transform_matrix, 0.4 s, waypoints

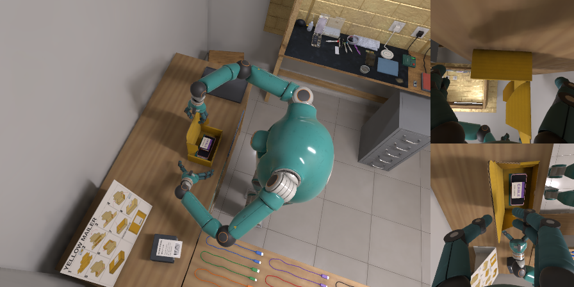R 503 -14 293, 6 2 -100, -100 0 -6, 34, tips 0 -26 145, 12 25 146, -12 25 147. L 445 147 65, 1 -85 -53, 100 1 0, 126, tips 0 95 131, 12 -94 133, -12 -94 133. Base. Camera 199 719 1510, 12 -46 -88, -95 -32 4
right matrix: -0.001 -0.998 0.064 0.503 -1.000 0.002 0.019 -0.014 -0.019 -0.064 -0.998 0.293; gripper: 0.034; thumb: 0.000 -0.026 0.145; index: 0.012 0.025 0.146; middle: -0.012 0.025 0.147
left matrix: -0.003 1.000 0.007 0.445 0.529 0.007 -0.849 0.147 -0.849 0.002 -0.529 0.065; gripper: 0.126; thumb: 0.000 0.095 0.131; index: 0.012 -0.094 0.133; middle: -0.012 -0.094 0.133
base: 0.000 0.000 0.000

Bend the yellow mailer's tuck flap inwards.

right matrix: 0.000 -0.998 0.065 0.503 -1.000 0.002 0.019 -0.014 -0.019 -0.065 -0.998 0.293; middle: -0.012 0.026 0.147
left matrix: -0.002 1.000 -0.001 0.445 0.533 0.000 -0.846 0.129 -0.846 -0.002 -0.533 0.057; middle: -0.012 -0.095 0.133
